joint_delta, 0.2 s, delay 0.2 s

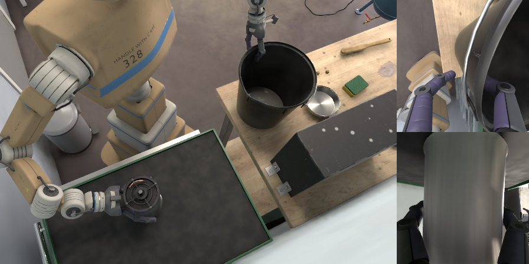R joints -30 40 33 110 -56 14 -57, 343 -361 76, 70 61 -37, -65 76 0, 118, tips 0 -70 146, 0 65 147. L joints 123 56 -124 127 -59 -1 -53, 375 292 146, 27 -17 -95, 80 -51 32, 25, tips 0 21 146, 0 -20 147. Torso joints 644. Camera 532 -463 1089, -16 36 -92, 85 53 5

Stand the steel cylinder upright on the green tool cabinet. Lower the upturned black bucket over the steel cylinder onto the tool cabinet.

R502501498498501500499483t500507502i500490502 L470498495438527517405493t500502500i500509500
